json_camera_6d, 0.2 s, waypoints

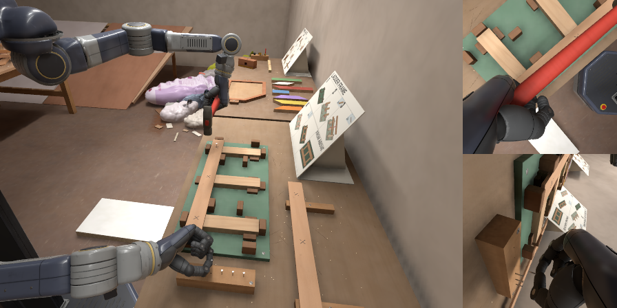R -36 231 572, 86 46 19, 11 -54 83, 0, tips 17 40 106, 20 51 108, 6 44 67, -10 41 60, -21 40 54. L -102 -154 942, -80 52 30, -58 -79 -18, 0, tips 35 -65 102, 21 -42 64, 5 -40 64, -10 -37 60, -22 -34 57. Base. Camera 573, 3 -84 -55
{"right": {"position": [-0.036, 0.231, 0.572], "rotation": [-0.491, 0.700, 0.519, 0.107, -0.543, 0.833], "gripper": 0.000, "thumb": [0.017, 0.040, 0.106], "index": [0.020, 0.051, 0.108], "middle": [0.006, 0.044, 0.067], "ring": [-0.010, 0.041, 0.060], "little": [-0.021, 0.040, 0.054]}, "left": {"position": [-0.102, -0.154, 0.942], "rotation": [-0.140, 0.319, -0.937, -0.585, -0.791, -0.182], "gripper": 0.000, "thumb": [0.035, -0.065, 0.102], "index": [0.021, -0.042, 0.064], "middle": [0.005, -0.040, 0.064], "ring": [-0.010, -0.037, 0.060], "little": [-0.022, -0.034, 0.057]}, "base": [0.000, 0.000, 0.000]}

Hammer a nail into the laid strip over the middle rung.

{"right": {"position": [-0.046, 0.178, 0.598], "rotation": [-0.465, 0.731, 0.499, 0.026, -0.552, 0.833], "gripper": 0.001, "thumb": [0.018, 0.042, 0.104], "index": [0.020, 0.048, 0.106], "middle": [0.006, 0.044, 0.067], "ring": [-0.010, 0.040, 0.061], "little": [-0.021, 0.040, 0.054]}, "left": {"position": [-0.102, -0.155, 0.942], "rotation": [-0.136, 0.314, -0.940, -0.597, -0.783, -0.175], "gripper": 0.000, "thumb": [0.034, -0.067, 0.102], "index": [0.020, -0.043, 0.061], "middle": [0.005, -0.041, 0.061], "ring": [-0.011, -0.043, 0.052], "little": [-0.023, -0.041, 0.048]}, "base": [0.000, 0.000, 0.000]}
